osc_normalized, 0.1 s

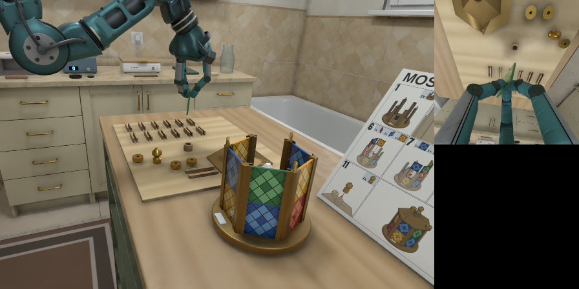R 474 -79 156, 12 18 -98, -73 68 3, 1, tips 0 -11 153, 7 4 151, -6 4 152. Base. Camera -7 -637 324, 68 63 -39, 70 -71 7

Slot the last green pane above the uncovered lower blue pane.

[-0.025, -0.148, 0.052, -0.025, 0.010, -0.220, 0.99, 0.000, 0.000, 0.000, 0.000, 0.000, 0.000, 0.000, -0.006, -0.005, 0.000, 0.000, 0.000]
